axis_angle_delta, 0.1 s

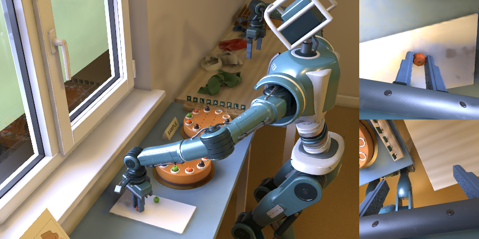R 338 -319 304, 0 0 -100, 0 -100 0, 110. L 398 571 27, 1 0 -100, 94 -34 1, 21. Base. Camera -308 1497 1070, 43 -74 -51, -87 -50 -1

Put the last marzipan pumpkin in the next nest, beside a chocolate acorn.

right position: 0.0 0.0 0.0
left position: 0.0 -0.1 1.6; gripper: 1.8
